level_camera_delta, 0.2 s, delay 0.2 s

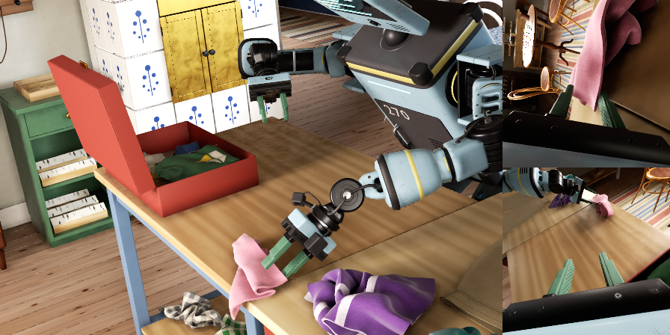R -6 593 1787, 7 58 -81, -100 -1 -8, 45. L -36 754 1293, -76 61 -22, 54 78 31, 45. Base. Camera 791, -4 38 93, 99 11 0

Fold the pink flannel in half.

R500500500500500500500 L498502499500501500456 B500500500
